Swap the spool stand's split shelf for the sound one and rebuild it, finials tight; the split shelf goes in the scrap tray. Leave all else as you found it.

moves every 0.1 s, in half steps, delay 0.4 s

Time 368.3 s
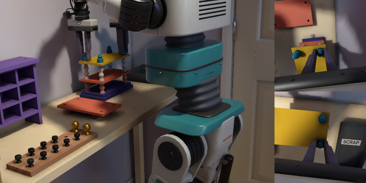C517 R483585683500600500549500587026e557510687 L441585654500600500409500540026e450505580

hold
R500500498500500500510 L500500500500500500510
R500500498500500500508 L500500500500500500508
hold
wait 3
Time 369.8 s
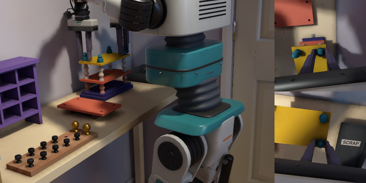C517 R483585682500600500563500578034e557511687 L441585654500600500416500555034e450505580

R500498500500608500500 L498500500500606500500
R500500500500608500500 L502498500500606500500
R500502500500608500500 L502500500500608500500
R500500500500606500500 L500502500500608500500e498506500
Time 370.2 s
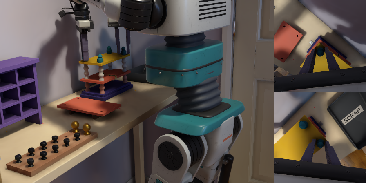C517 R483585682501600501600499506034e557509687 L441584654500600500484500599034e449507580

R500498500500606500500e501484496 L498500500500608500500
R500500500502608500500 L500500500500608500500
R500500500502608500500 L500500500500608500500
R500500500500608500500 L500500500500608500500e498506498
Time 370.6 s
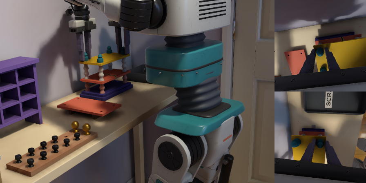C517 R483585682501600500572499430034e556507686 L441584654500600500562500579034e448509579

R500500500500608500500 L500500500500608502500
R500500500500608500500 L500500500500608502500
R500500500500608500500e499484496 L500500500500606500500e500502498
R500500500500606500500 L500500500500606500500
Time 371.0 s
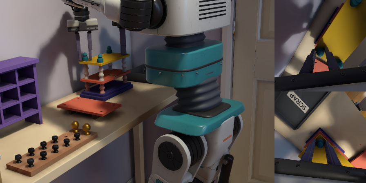C517 R483585682501600500498500400034e556504685 L441585654501600500600499507034e447511579

R500500500502606500500 L500500500500608500500
R500500500502608500500 L500502500500608500500e498504498
R498500500500608500500 L498500500500608500500
R500500500500608500500e495480491 L500498500500608500500
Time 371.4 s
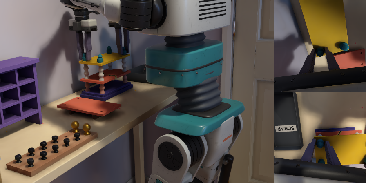C517 R483585682501600499432500427034e556502684 L441585654500600500579500439034e447512579

R500500500500608500500 L500500500500608500500
R500500500500608500500 L500500500500608500500e500502500
R500500500500608500500 L500502500500608500500
R502500500500606500500 L500500502500608500500
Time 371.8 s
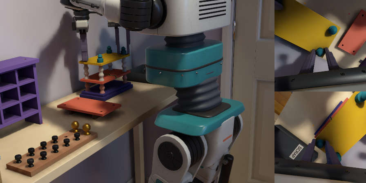C517 R483585682500600500401500511034e555499683 L441585654500600500499500400034e447513579

R500500500500600500500e490474485 L500500500500600500500e498502500
R500500500500562500500 L500500500500560500500
R498498500500520500500 L500500500500520500500
R500500500
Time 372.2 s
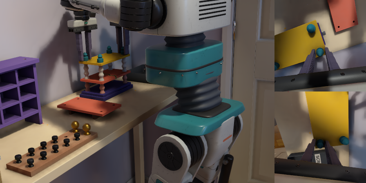C517 R483585682500600500441500581034e555495682 L441585654500600500425500433034e447514579

R500500500500500500466 L500500500500500500466
hold
hold
hold
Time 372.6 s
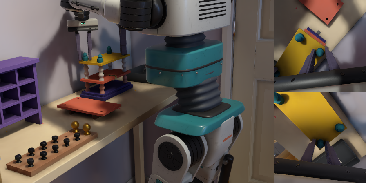C517 R483585682500600500485500599034e553491679 L441585654500600500403500476034e447515579

hold
hold
R502500500498492500500 L498500500500492500500
R502500500498454500500 L498500500500454500500
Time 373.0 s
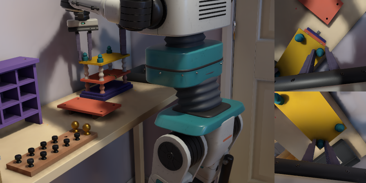C517 R483585682500600500486500599026e553491679 L441585654500600500403500476034e446515579

R502500500500414500500 L498500500500412500500
R502500500500396500500 L498500500500394500500e502492502
R500500500500392500500 L498500500500392500500
R500500500500392498500 L498500500500392500500
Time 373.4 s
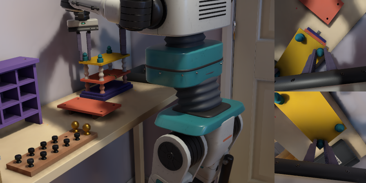C517 R483585682500600500483500599025e553491679 L441585654500600500404500473025e447515579

R500500500500392498500e501512506 L498500500500392500500e502494500
R500500500500392500500 L498500500500392500500
R500500502498392500500 L498500500500392502500
R500500502498392500500 L498500500500392502500e502494500
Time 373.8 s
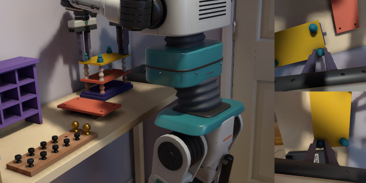C517 R483584682499600500421500562025e555495682 L441585654500600500446500416025e447514579

R500500502500394500500 L498500500500392500500
R500500502500394500500e500508502 L498500500500392500500e502490500
R500500502500392500500 L498500500500392500500
R498500502500392500500 L498500500500392500500
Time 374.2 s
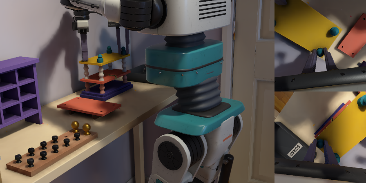C517 R483584682500600499401500483025e556499683 L441585654500600500526500403025e447513579

R498500500500392500500 L498500498500392500500e502490502
R498500500500392500500 L498500498500392500500
R498500500500392500500 L500500498500392500500
R498500500500392500500e502506502 L500500500500392500500e504492503
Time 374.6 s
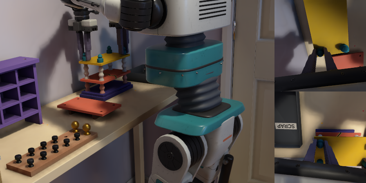C517 R483584682501600499445500416025e556502684 L441585654500600500589500454025e447512579

R498500500500392500500 L500500500500394500500
R498500500500392500500 L500500500500394500500
R498500500498392500500 L500500498500392498500e503490505
R498500498498392500500 L500500500500392498500
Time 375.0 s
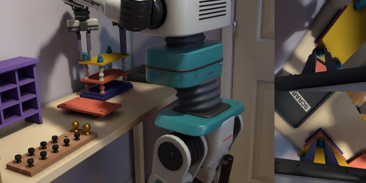C517 R483584682501600500525500403025e556505685 L441584654500600501594500535025e447510579

R498500498498392500500 L500500500500392500500
R498500498498392500500e502504502 L500500500500392500500e508490503
R500500498498392500500 L500500500500392500500
R500500498500392500500 L500500500500392500500
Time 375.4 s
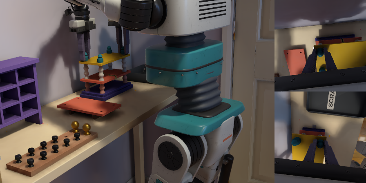C517 R483584683501600501588500453025e557507686 L441584654500600500538500592025e448508580

R500500498500392500500 L500500500500392500500e506492503
R500500498500392500500 L500500500500392500500
R500500498500400500500 L500500500500400500500e508490503
R500500498500438500500 L500500500500438500500
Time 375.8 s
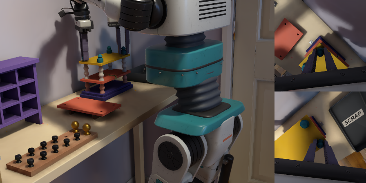C517 R483584683500600501594500533025e557509687 L441584654500600500458500591025e449506580

hold
hold
hold
R500500500500500500510 L500500500500500500510
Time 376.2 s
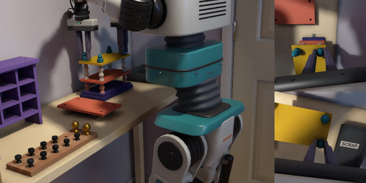C517 R483584683500600500542500591025e558511687 L441584654500600500405500532025e451504581

R500500500500500498509 L500500500500500500509
hold
hold
R500500500500500500500
hold
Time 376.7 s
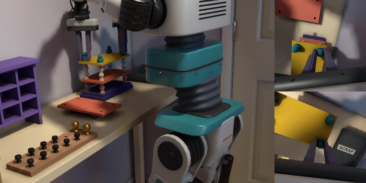C517 R483584682500600500533500594025e558511687 L441584654500600500403500523025e451504581

R502500500500526500500 L500500500500524500500
R502500500500570500500e500490498 L500500500500568500500
R500500500500598500500 L500500500500598500500
R498500500500606500500 L500500500500608500500e496506499
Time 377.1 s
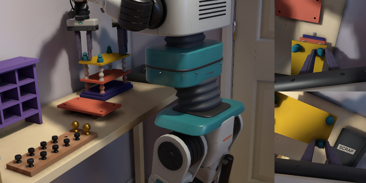C517 R483584682500600500533500595034e557511687 L441584654500600500403500523034e451504581

R500500500500608500500 L498500500500608500500
R500500500500608500500 L500500500500608500500
R500500500500608500500e500488498 L500500500500608500500e496508499
R500500500500608500500 L500500500500608500500
